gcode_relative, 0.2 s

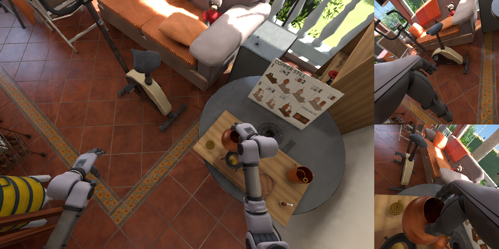R 437 -263 1002, 1 0 -100, 99 16 1, 66, tips 15 8 125, 24 88 126, 5 89 125, -14 82 122, -35 82 109. L 340 411 986, 0 0 -100, -100 0 0, 96, tips 15 12 123, 26 -105 124, 5 -106 125, -16 -106 122, -40 -102 103. Base. Camera 216 -3 1777, 36 -2 -93, -5 -100 0

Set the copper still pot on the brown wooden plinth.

T1 G91 G1 X-41.2 Y-6.8 Z3.5 A0.0 B0.2 C2.0 S50.6
